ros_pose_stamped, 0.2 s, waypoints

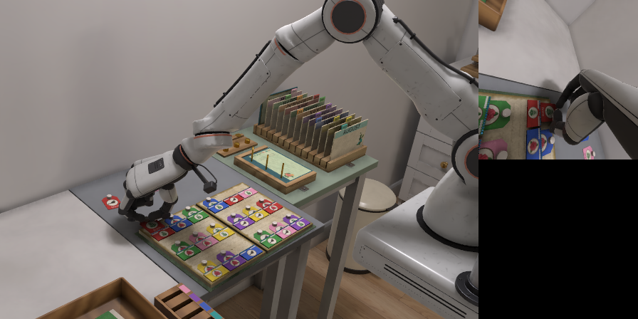R 664 335 20, 21 -10 -97, 51 86 3, 0, tips 24 53 155, 26 80 157, 10 64 89, -14 61 79, -31 60 72. Base. Camera -253 1001 825, 60 -64 -48, -69 -72 9
pose: {position: {x: 0.6640, y: 0.3348, z: 0.0199}, orientation: {x: 0.266, y: 0.957, z: -0.018, w: 0.116}}
gripper: {position: 0.0000}
thumb: {thumb_x: 0.0243, thumb_y: 0.0525, thumb_z: 0.1546}
index: {index_x: 0.0260, index_y: 0.0801, index_z: 0.1570}
middle: {middle_x: 0.0096, middle_y: 0.0636, middle_z: 0.0889}
ring: {ring_x: -0.0143, ring_y: 0.0614, ring_z: 0.0790}
little: {little_x: -0.0313, little_y: 0.0599, little_z: 0.0719}
base: {forward: 0.0000, left: 0.0000, turn_left: 0.000}

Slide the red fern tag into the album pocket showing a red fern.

pose: {position: {x: 0.6551, y: 0.3341, z: 0.0196}, orientation: {x: 0.266, y: 0.957, z: -0.019, w: 0.111}}
thumb: {thumb_x: 0.0262, thumb_y: 0.0650, thumb_z: 0.1473}
index: {index_x: 0.0280, index_y: 0.0687, index_z: 0.1506}
middle: {middle_x: 0.0095, middle_y: 0.0636, middle_z: 0.0887}
ring: {ring_x: -0.0145, ring_y: 0.0619, ring_z: 0.0787}
little: {little_x: -0.0307, little_y: 0.0598, little_z: 0.0719}
base: {forward: -0.0001, left: 0.0000, turn_left: 0.000}
